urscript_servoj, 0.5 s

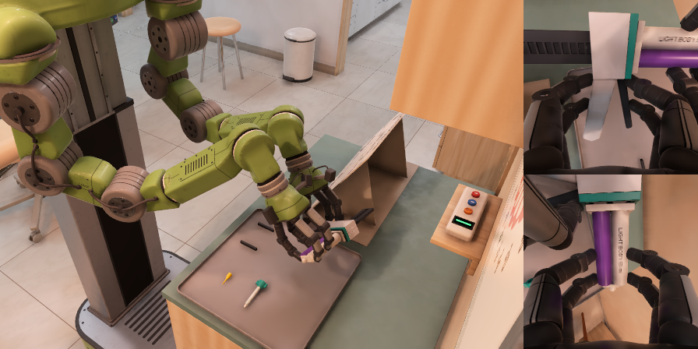R joints -28 -7 62 70 19 -110 66, 598 -9 919, 61 0 -79, 78 -14 61, 33, tips 18 -23 146, 18 26 146, -18 27 146, -18 -24 146. L joints -8 -30 80 67 159 96 -122, 576 91 883, 57 -22 -79, -24 -97 9, 34, tips 19 23 145, 18 -27 146, -18 -35 147, -18 31 145. Torso joints 620. Base. Camera 850 -582 1597, -43 66 -61, 83 55 0
servoj([-0.4806, -0.1225, 1.0866, 1.2187, 0.3319, -1.9222, 1.1551]) # right
rq_move(187) # right
set_thumb([0.018, -0.023, 0.146]) # right
set_index([0.018, 0.026, 0.146]) # right
set_middle([-0.018, 0.027, 0.146]) # right
set_ring([-0.018, -0.024, 0.146]) # right
servoj([-0.1459, -0.5286, 1.3914, 1.1741, 2.7714, 1.6736, -2.1240]) # left
rq_move(187) # left
set_thumb([0.019, 0.023, 0.145]) # left
set_index([0.018, -0.027, 0.146]) # left
set_middle([-0.018, -0.035, 0.147]) # left
set_ring([-0.018, 0.031, 0.145]) # left
set_torso([0.620])
set_base([0.000, 0.000, 0.0000])

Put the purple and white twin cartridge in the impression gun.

servoj([-0.4892, -0.1103, 1.0822, 1.2070, 0.3256, -1.9186, 1.1618]) # right
rq_move(217) # right
set_thumb([0.019, 0.007, 0.132]) # right
set_index([0.018, -0.017, 0.124]) # right
set_middle([-0.018, -0.016, 0.124]) # right
set_ring([-0.018, 0.017, 0.125]) # right
servoj([-0.1436, -0.5293, 1.3922, 1.1753, 2.7754, 1.6734, -2.1330]) # left
rq_move(216) # left
set_thumb([0.019, -0.002, 0.134]) # left
set_index([0.018, 0.015, 0.126]) # left
set_middle([-0.018, 0.010, 0.128]) # left
set_ring([-0.018, -0.007, 0.130]) # left
set_base([0.000, 0.000, -0.0001])
